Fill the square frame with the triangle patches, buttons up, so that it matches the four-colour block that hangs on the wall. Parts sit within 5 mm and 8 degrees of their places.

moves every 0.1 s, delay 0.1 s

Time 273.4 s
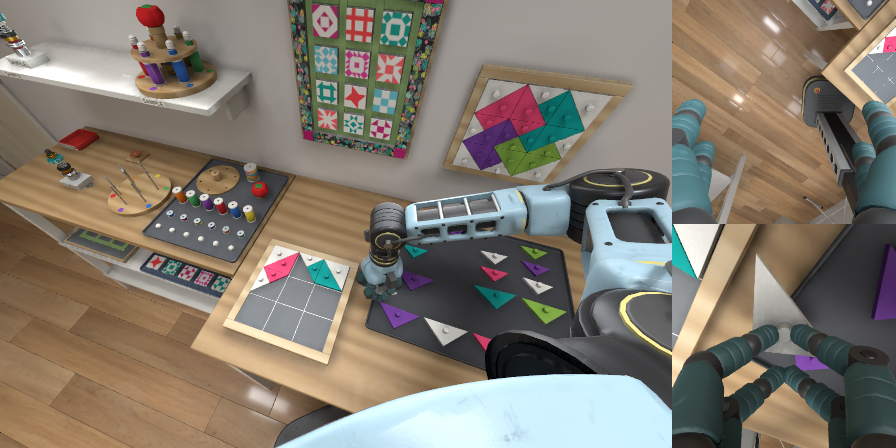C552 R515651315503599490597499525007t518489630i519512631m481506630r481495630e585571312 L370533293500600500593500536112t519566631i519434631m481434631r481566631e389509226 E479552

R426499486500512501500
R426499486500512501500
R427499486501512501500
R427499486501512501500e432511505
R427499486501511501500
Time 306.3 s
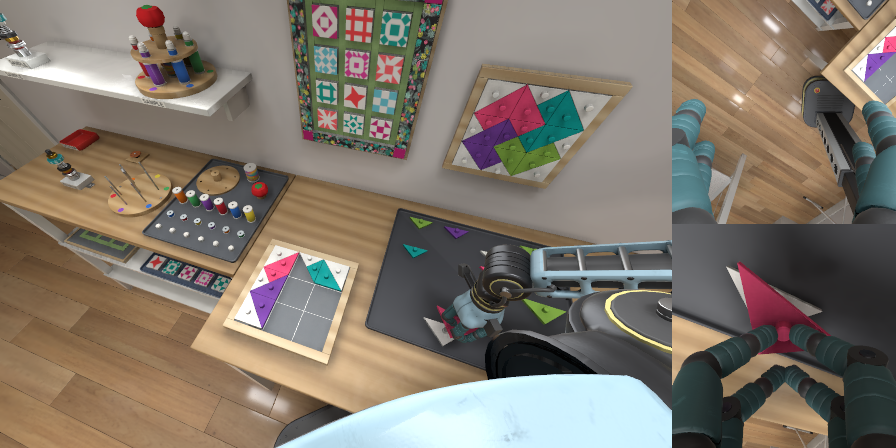C552 R563652296501599489600500508007t518488630i519512630m481506630r481495631e617550276 L370533294500600500593500535112t519566631i519434631m481434631r481566631e388509226 E479552

R433499526501510500500
R433499525501511500500
R433499525500511500500e460528555
R434499526500511501500e455524551
R434499526500511501500e451521547
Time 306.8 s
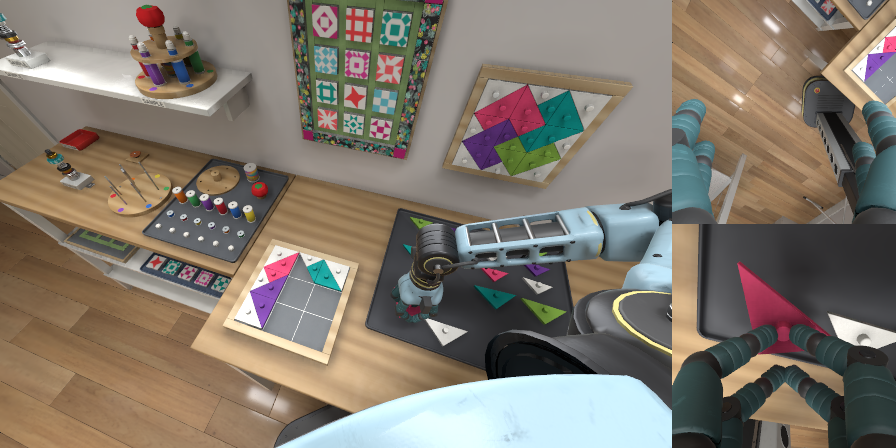C552 R536652307500599489600499493007t518488630i519512630m481506630r481495631e604563299 L370533293500600500593500535112t519566631i519434631m481434631r481566631e389509226 E479552

R434499526501510501500e448519542
R434499526501510501500
R434499526501510501500
R434498526501511501500
R434499526501511501500
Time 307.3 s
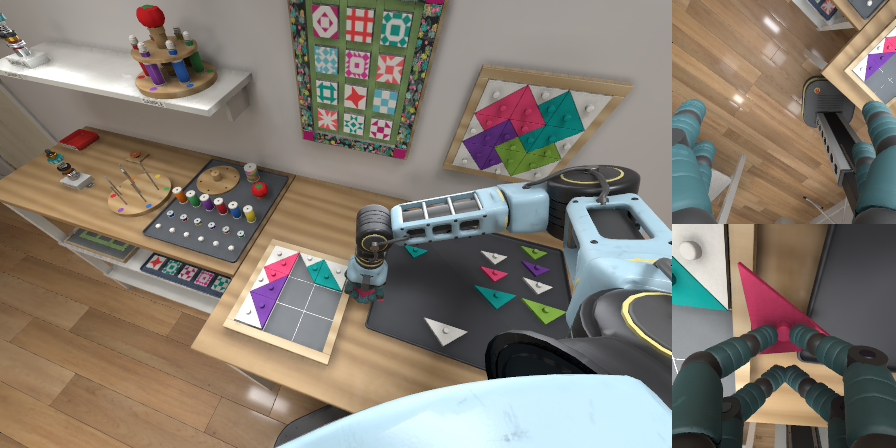C552 R510652318498599489598500479007t518488630i519512630m481506630r481495631e582571314 L370533293500600500593500536112t519566631i519434631m481434631r481566631e389509226 E479552

R434499526501511500500
R434499526501511501500
R437499525501511501500
R441499524501511501500
R451502520501510501500
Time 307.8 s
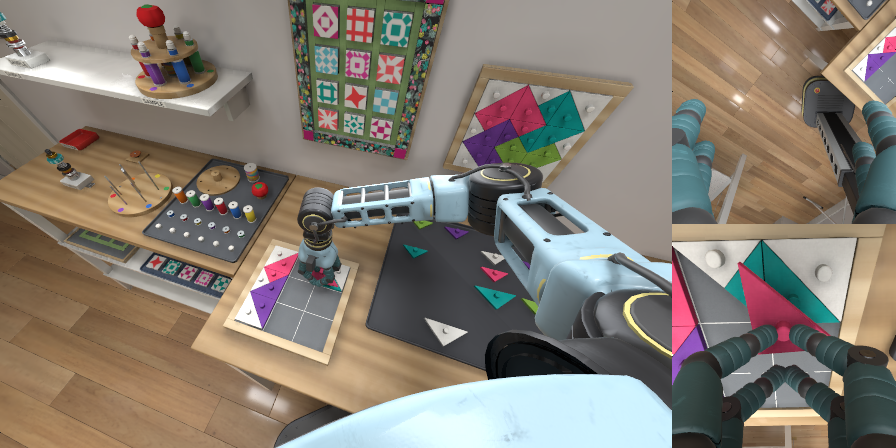C552 R484651328497599490593499464007t518488630i519512630m481506630r481495631e558575319 L370533293500600500593500536112t519566631i519434631m481434631r481566631e389509225 E479552

R462506516501508501500
R476512511501506501500
R489518506
R497518502
R501513501
